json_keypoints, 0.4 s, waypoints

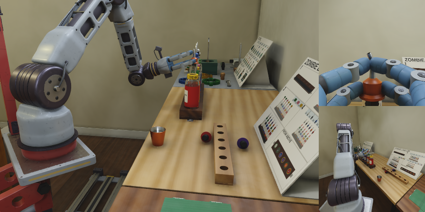R 918 39 235, 67 -67 34, -72 -69 5, 0, tips 18 -8 143, 18 5 142, -18 18 146, -18 -18 146. Base. Camera 148 -830 400, 54 78 -31, 82 -57 -1
{"arm": {"points": [837.9, 119.2, 194.0, 924.9, 46.3, 234.1, 910.5, 32.4, 235.2], "thumb": [18.2, -7.8, 142.9], "index": [18.4, 4.5, 141.6], "middle": [-18.4, 18.1, 146.0], "ring": [-18.4, -18.0, 146.2]}, "base": [0.0, 0.0, 0.000]}

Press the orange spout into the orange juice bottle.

{"arm": {"points": [837.6, 119.0, 200.8, 928.6, 50.0, 240.8, 906.2, 28.4, 242.4], "thumb": [18.2, -14.3, 145.4], "index": [18.4, 12.5, 144.4], "middle": [-18.4, 13.6, 144.5], "ring": [-18.4, -12.2, 144.7]}, "base": [-0.5, -0.2, 0.000]}
